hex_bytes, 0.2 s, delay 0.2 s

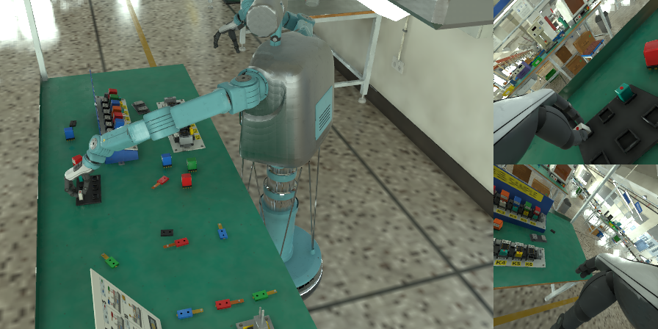R -65 917 2153, 0 100 0, -89 0 45, 96, tips 15 -11 123, 21 104 124, 4 105 125. L -570 1162 1399, 0 100 0, 97 0 25, 10, tips 15 -34 124, 21 -59 126, 4 -60 126. Base. Camera 1993, 2 59 81, 100 -3 0

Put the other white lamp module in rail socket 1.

800800800800800800000800800800800800800800800800800800800800800800FFF8067AE7E27FA8187F68008117F6800800800
